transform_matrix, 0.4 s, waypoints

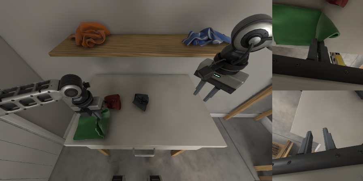R 345 -247 1061, 0 0 -100, 78 63 0, 27. L 335 180 913, 0 -13 -99, -1 -99 13, 5. Base. Head 0 49. Camera 118 0 1345, 66 0 -75, 0 -100 0
right matrix: -0.632 0.775 -0.001 0.345 0.775 0.632 0.000 -0.247 0.001 -0.001 -1.000 1.061; gripper: 0.027
left matrix: 1.000 -0.008 0.001 0.335 -0.008 -0.992 -0.128 0.180 0.002 0.128 -0.992 0.913; gripper: 0.005
base: 0.000 0.000 0.000
head: -0.001 0.850

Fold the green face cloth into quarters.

right matrix: -0.632 0.775 -0.001 0.345 0.775 0.632 0.000 -0.247 0.000 -0.001 -1.000 1.061
left matrix: 1.000 -0.008 0.000 0.335 -0.008 -0.991 -0.133 0.184 0.002 0.133 -0.991 0.914
